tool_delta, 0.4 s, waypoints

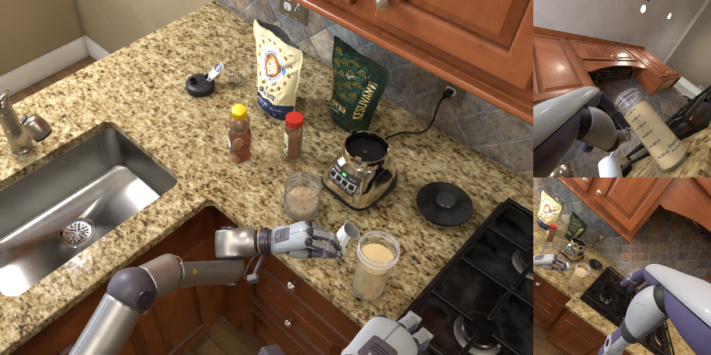R 151 723 285, 16 98 11, 66 -19 73, 106, tips 16 -12 136, 28 115 137, 6 116 138, -18 116 134. L 167 1076 692, 91 41 -3, -40 91 11, 0, tips 17 -45 136, 23 -59 138, 5 -58 137, -11 -28 71. Camera 1176, 1 76 65, 100 -1 0

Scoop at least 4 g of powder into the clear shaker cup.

R500500500 L482467478511489469500t502472487i499518492m500514492r500500501
